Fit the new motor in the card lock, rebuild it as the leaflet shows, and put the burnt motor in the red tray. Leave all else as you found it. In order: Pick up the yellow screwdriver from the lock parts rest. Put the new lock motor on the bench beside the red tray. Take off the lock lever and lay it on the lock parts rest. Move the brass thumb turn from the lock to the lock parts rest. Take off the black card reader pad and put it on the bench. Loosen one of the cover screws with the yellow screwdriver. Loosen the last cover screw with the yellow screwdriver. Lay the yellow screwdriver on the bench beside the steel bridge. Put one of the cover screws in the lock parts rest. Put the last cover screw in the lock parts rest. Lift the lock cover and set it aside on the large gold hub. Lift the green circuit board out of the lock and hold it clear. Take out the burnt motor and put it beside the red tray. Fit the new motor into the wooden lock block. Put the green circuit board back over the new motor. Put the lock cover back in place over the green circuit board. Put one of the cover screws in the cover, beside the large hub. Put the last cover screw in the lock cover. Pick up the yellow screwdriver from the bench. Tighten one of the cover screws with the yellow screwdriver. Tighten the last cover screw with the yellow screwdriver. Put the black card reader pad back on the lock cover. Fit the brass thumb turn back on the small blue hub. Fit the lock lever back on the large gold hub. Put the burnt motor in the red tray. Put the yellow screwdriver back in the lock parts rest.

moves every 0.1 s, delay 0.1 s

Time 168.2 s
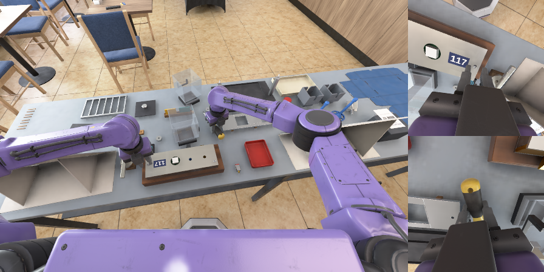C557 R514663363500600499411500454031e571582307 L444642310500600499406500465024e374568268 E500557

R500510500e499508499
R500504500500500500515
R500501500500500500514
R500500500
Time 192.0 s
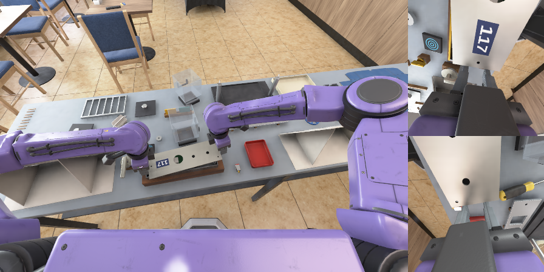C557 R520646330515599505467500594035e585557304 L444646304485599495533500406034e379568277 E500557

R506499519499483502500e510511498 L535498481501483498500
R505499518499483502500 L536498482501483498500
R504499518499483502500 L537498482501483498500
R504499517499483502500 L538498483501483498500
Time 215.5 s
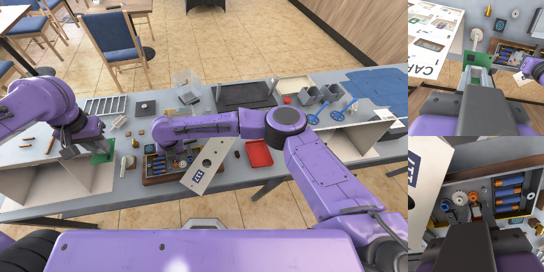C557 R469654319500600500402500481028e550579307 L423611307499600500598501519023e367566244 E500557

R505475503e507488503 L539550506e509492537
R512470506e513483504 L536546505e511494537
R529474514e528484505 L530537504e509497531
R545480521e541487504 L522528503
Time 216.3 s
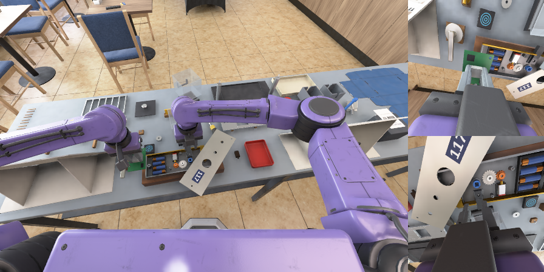C557 R489641329500600500402500481028e567573308 L439632309500600501598500519023e371562261 E500557

R566489531e552495488
R566489531e548496486
R564490530e543496485
R560490528e537498485
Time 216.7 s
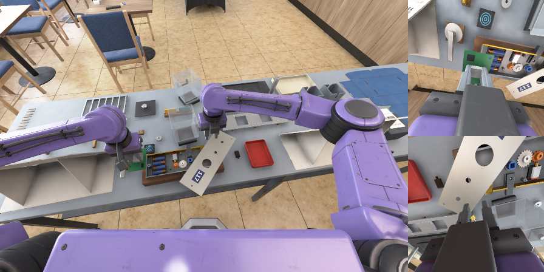C557 R512637340500600500402500481028e588571304 L439632309500600501598500519023e371562261 E500557

R549492522
R536494516
R521496510
R510498505
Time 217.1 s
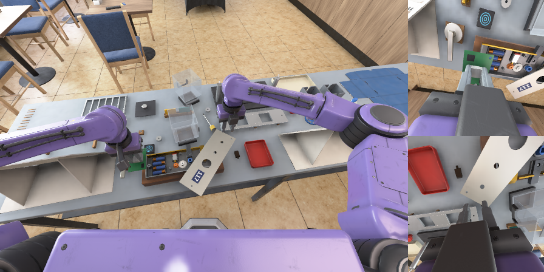C557 R525635346500600500402500481028e595571301 L439632309500600501598500519023e371562262 E500557

hold
hold
hold
L508502501
L516505503
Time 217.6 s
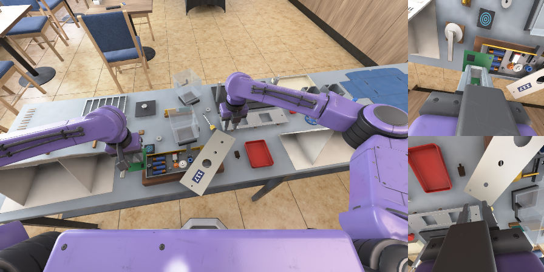C557 R527635347500600500402500481028e596571300 L439632309500600501598500519023e371562262 E500557

L530510506
L542514508
L553517510e535492554
L559519511e543496557
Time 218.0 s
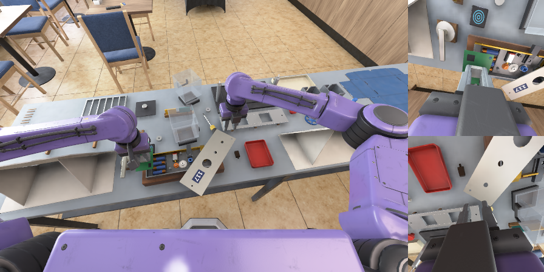C557 R527635347500600500402500481028e596570301 L446635311499600500598501519023e376559271 E500557

L559519511e546500553
L555519509500500499500e545503546
L541519506
L526518504
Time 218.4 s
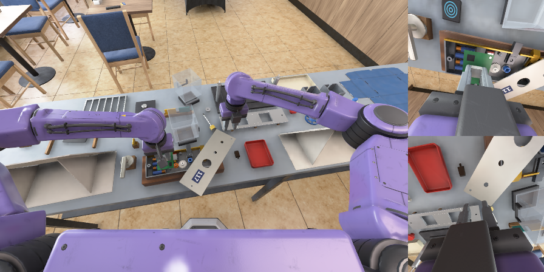C557 R527635347500600500402500481028e596570300 L466641315499600500598501519023e393558291 E500557

L512513502
hold
hold
hold
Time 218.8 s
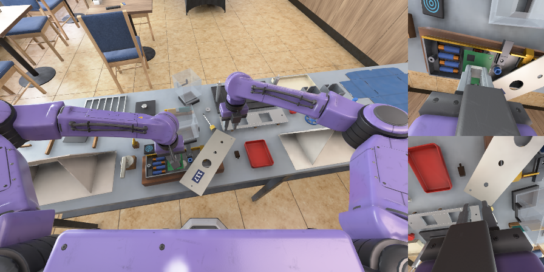C557 R527635347500600500402500481028e596570300 L471646316500600500598500519023e396560294 E500557

L500500500
hold
L499502500
L499504500
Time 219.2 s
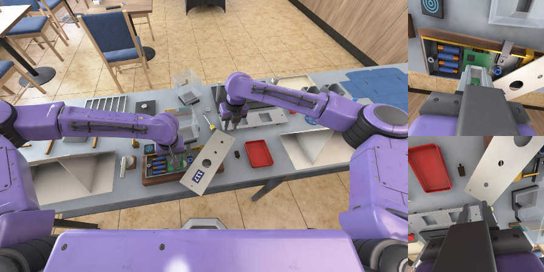C557 R527635347500600500402500481028e596570300 L471646316500600500598500519023e396560294 E500557

L499506500
L500508500
L500510500
L500510500
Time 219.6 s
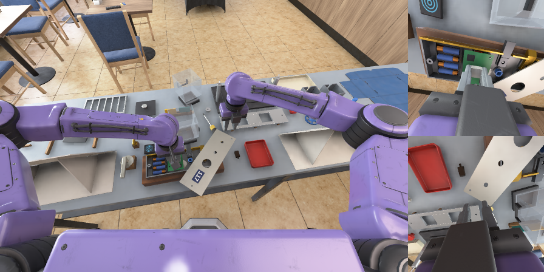C557 R527635347500600500402500481028e596570300 L470648316500600500598500519023e396561294 E500557

L500508500
hold
hold
hold
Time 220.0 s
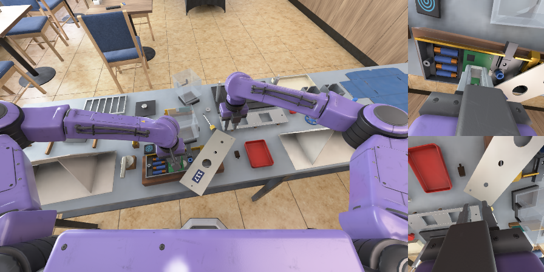C557 R527635347500600500402500481028e596570300 L470650316500600500598500519023e396562294 E500557

R500503503501507500500 L500501500500500500516
R500506505503515499500
R501512509505527499500
R501516512507537499506e494502503
R501519514508544499500e492503504
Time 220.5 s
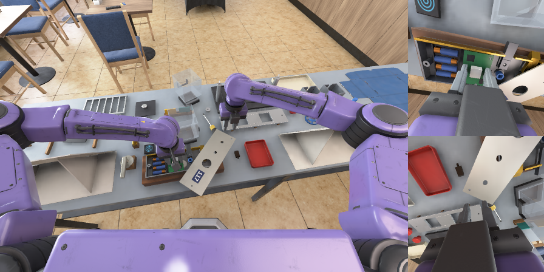C557 R527637349501600503400501499030e595570301 L470650316500600500598500519039e396562294 E500557

R501519514509545499500e490503505 L500498499
R501518511508537498500 L500491500
R501516508506527499500 L501483497500502500500e495495496
R501511504 L506480485498510500500
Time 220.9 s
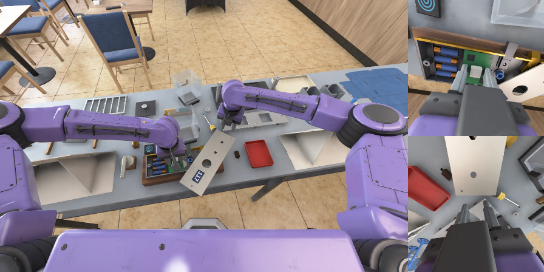C557 R527643353506599510410501544034e592571302 L470649316500600500598500519039e396561294 E500557

L513482468496520501500
L521488451494532501500e512496508
R501500500500501500500 L526494439492539502495e520500514
L528498435492542502500e527504518
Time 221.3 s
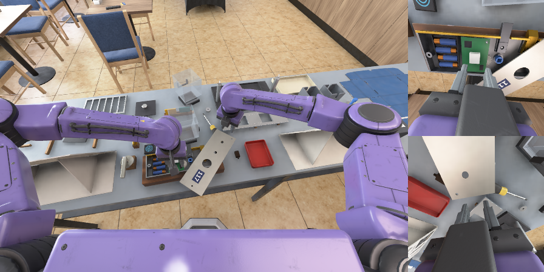C557 R527645354507599512415500552034e592571302 L475644306499600496600501496039e399560296 E500557

R500500500 L526501437492541502500
L520504449493533501500
L514506464495524501500
L508505480497513500500
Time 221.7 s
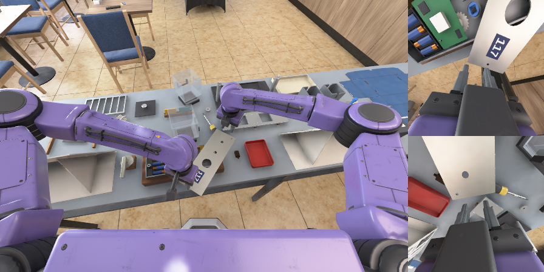C557 R527645354507599512415500552034e592571302 L482644288494599490591501458034e407560300 E500557

hold
L501501497
hold
hold
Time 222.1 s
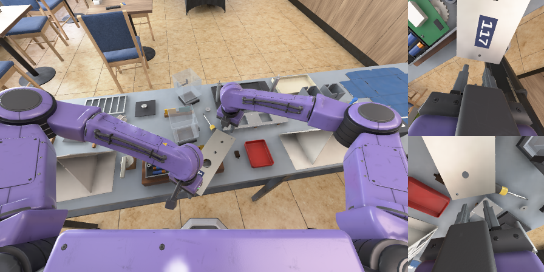C557 R527645354507599512415500552034e592571302 L484645283493599489585500448034e410561302 E500557

hold
R501505499 L501505499
R501510498 L501510499499500500500
R501515498 L501515499e503514502
R500515498 L501515501
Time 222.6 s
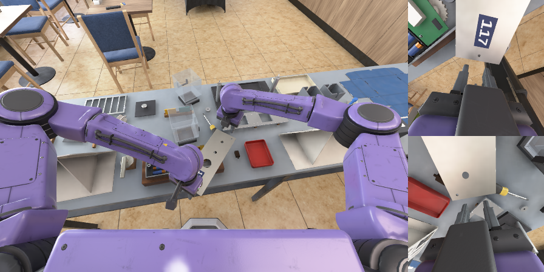C557 R528647354507599512415500552034e592572302 L484647283493599488585500448034e411563303 E500557

R499512497 L502511502
R498507496 L503506504
R497503494 L503503505
R497501494 L503501505
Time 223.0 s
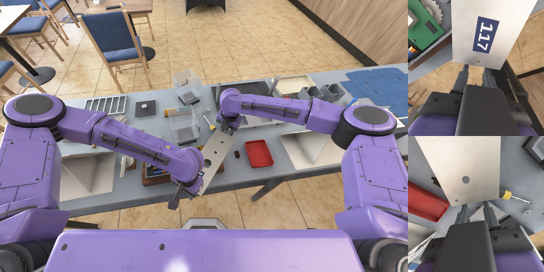C557 R527651352507599512415500552034e591573302 L485650284493599487585500448034e412566303 E500557

R497500495 L502500504
R497500495500499500500 L502499504
R497496495 L502495504
R497491495 L501490505
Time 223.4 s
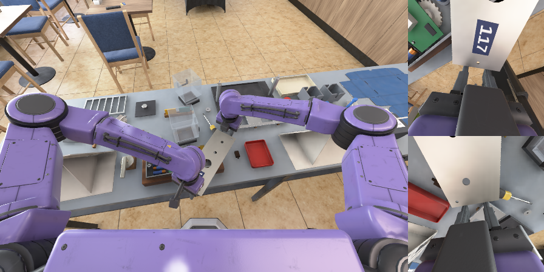C557 R527651352508599513415500552034e591573302 L485651284492599486585500448034e412566303 E500557

R497486494499502501500 L497485506502502499500
R496485491498505501500 L490484508502505499500
R495489487498509501500 L480488511502509499500e476494489
R494493484498512501500e500496500 L471493514502513499500e468499484
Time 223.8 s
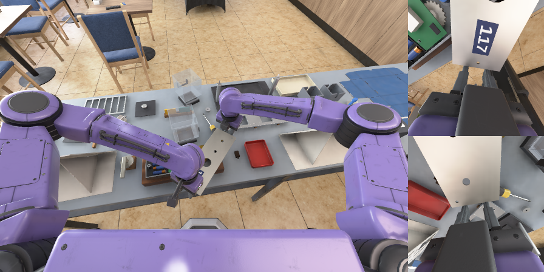C557 R527647352509599513417500555034e592570302 L483647285492599487583500445034e409563302 E500557

R492498481499515501500 L465496517501516499500e463502480
R492499479499516501500 L463498519501517499500e461504477
R491499478499517501500 L463498520501517499500
R490499477498517501500 L463498520502517499500
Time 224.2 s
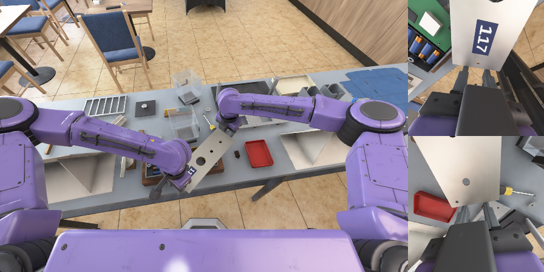C557 R527646347511599512427500568034e592569302 L472646288490599488573499431034e397564295 E500557

R489499476498517502500 L464498521502517499500
R488499475498517502500 L465498522502517499500
R487499475499517502500 L467498522502517499500
R486500474499517502500e494495502 L468498522502517499500e475505474
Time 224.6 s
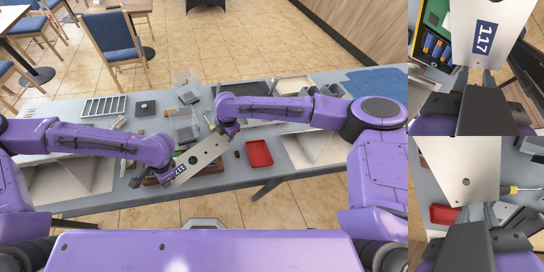C557 R525646342513599510440500580034e591567303 L461646293488599490560499420034e389564288 E500557

R485499474499517502500e493496503 L469498523502518499500e477505474
R484499473498517502500e492496503 L470499523502518499500e479506475
R482499473498517502500e490495504 L471499524501518499500e483505477
R481499473499517502500e488493504 L472499524501517499500
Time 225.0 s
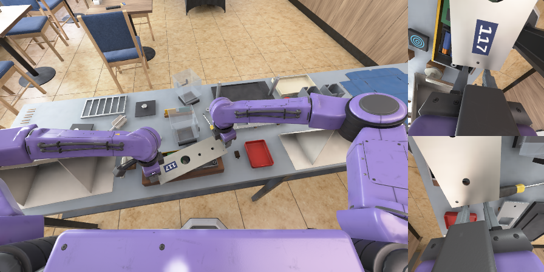C557 R522646334514599507459500591034e588565304 L449646301486599493541499409034e380566278 E500557

R481499473499517502500e488494504 L474499523501517499500
R481500474499516502500e488496504 L478499521501516499500
R484503480499512502500 L485502516501512498500
R488506487 L493505511
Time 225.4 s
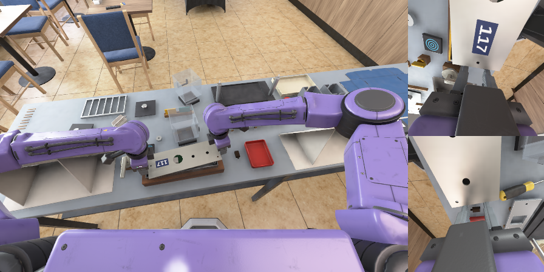C557 R518646327515599504475499597034e586563304 L440646307485599495525499403034e377567274 E500557

R492506492499503502500 L499505506501503498500
L502503503
hold
hold
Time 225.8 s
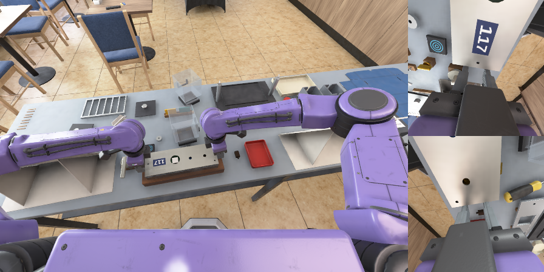C557 R516648324515599503481500598034e584564305 L437648309485599496519499402034e376568272 E500557

hold
hold
R495501498 L504500500
R495503498 L504503500
R495505498 L504505500
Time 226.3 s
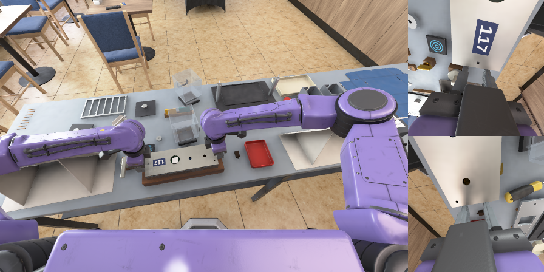C557 R516649324515599503481500598034e584564305 L437649309485599496519499402034e376568272 E500557

R495505498 L504506500
R495504498
hold
hold
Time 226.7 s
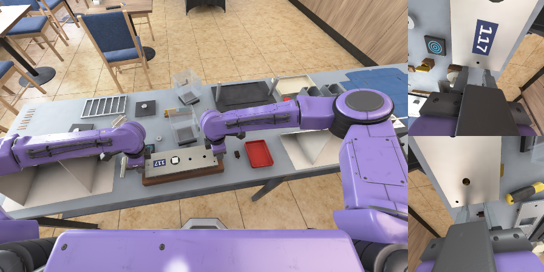C557 R516650325515599503481500598034e583565305 L437651309485599496519499402034e376568272 E500557

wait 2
R498499499500500501500 L501500500500500499500
R501499499500500500500 L498499500500500500500
R503494500 L496495499
R506488500 L495490500
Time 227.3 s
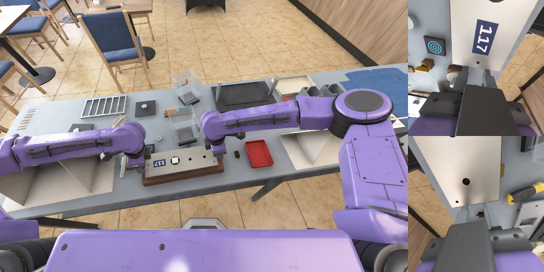C557 R516650324515599503481500598034e583564305 L437650309485599496519499402034e376568272 E500557

R513479502500500501500e518491493 L494485507500502499500
R521473502500500502500 L493483517500504498500
R535471504499500503500 L490489534500508497500
R548471506499500504500 L486497548500511496490e504502507
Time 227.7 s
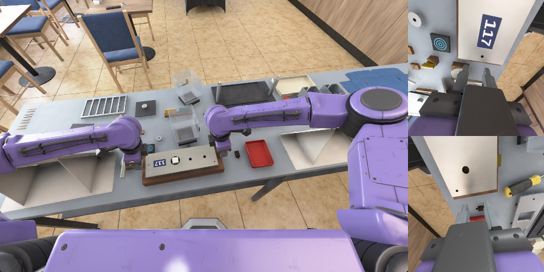C557 R522643325514599503481499598034e591561302 L435646314487599497515499401034e375567271 E500557

R557472507498500505500 L483505558500513496500e507505513
R561473508498500506500 L482508562500514495500e509507516
R563473507498500506500 L481509564501514495500e513507519
R563474507499500506500 L481509564501514495500e515508521
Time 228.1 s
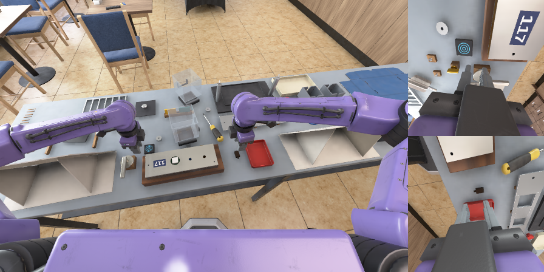C557 R538635327508600502481500598034e605558294 L430647330491600497502498400024e377568274 E500557

R560475506499500505500 L481509564501514494500
R555477506499500505500 L481510563501514494500
R545481505 L482513559501513495500
R533486504499500502500e516506477 L485517552502512496500
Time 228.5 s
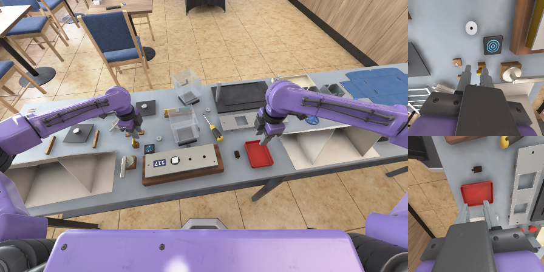C557 R558626330501600501481499598034e622559276 L423651353497600498485498401024e384571284 E500557

R520491503499500501500e509505487 L489520536502508497500
Re504503494 L494521520
L497515509501502499500
hold
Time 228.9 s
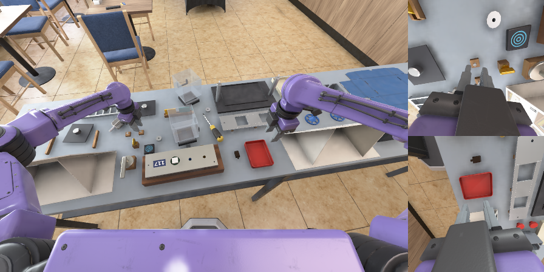C557 R563624330500600500481500598034e624560273 L420656361500600499478499402024e389574288 E500557

hold
hold
hold
L500507499
L500513499501500501500
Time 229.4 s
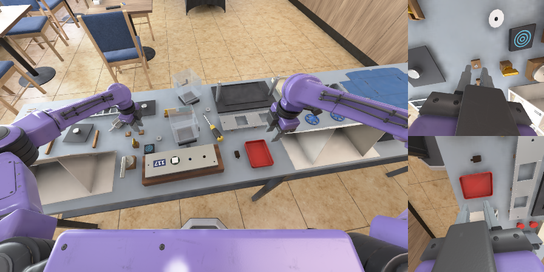C557 R563624330500600500481500598034e624560273 L420658362500600500478500403024e390575289 E500557

L500518499
L501518500
L500513500
L500507500500500500476
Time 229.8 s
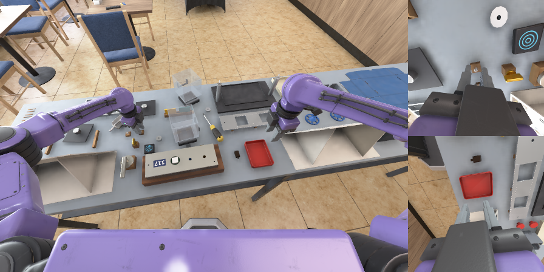C557 R563624330500600500481500598034e624560273 L420663362499600500478500403024e391577289 E500557

hold
hold
hold
L500498500
L500491500
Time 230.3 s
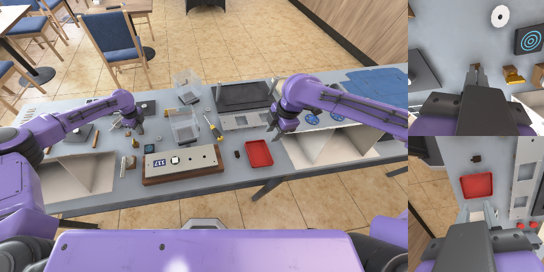C557 R563624330500600500481500598034e624560273 L420664362500600500478500403008e391577290 E500557

L500479500e494494495
L501462499
L501446499
L500434500
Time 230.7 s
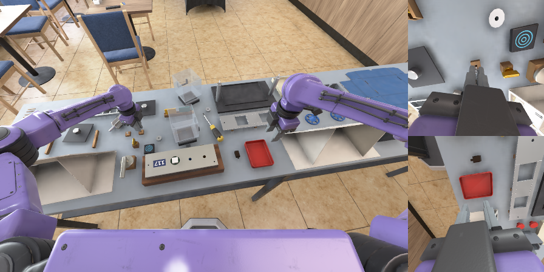C557 R563624330500600500481500598034e624560273 L420654362500600501478501402008e389574288 E500557

L501427499e492472493
L503425498499498500500e493474492
L509427495499495500500
L524439487500484500500
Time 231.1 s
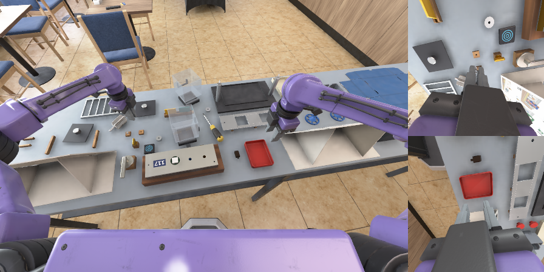C557 R563624330500600500481500598034e624560273 L421631361500600501480501402008e386565285 E500557

L540454479500474500500
L555472471499464500500
L563486467499459499500e510480506
L567495464499456499500e513483509
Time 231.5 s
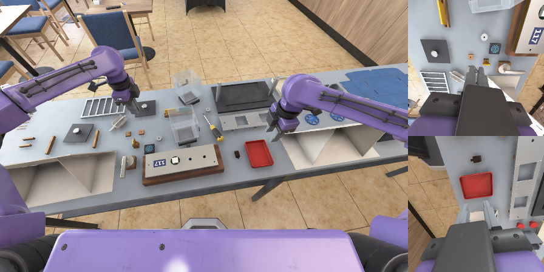C557 R563624330500600500481500598034e624560273 L436619354499600501513501401008e387557286 E500557

L568499463499455499500e518481512
L568500463499454499500e522480514
L568500463500454499500e527478516
L568501463500454500500e533477518
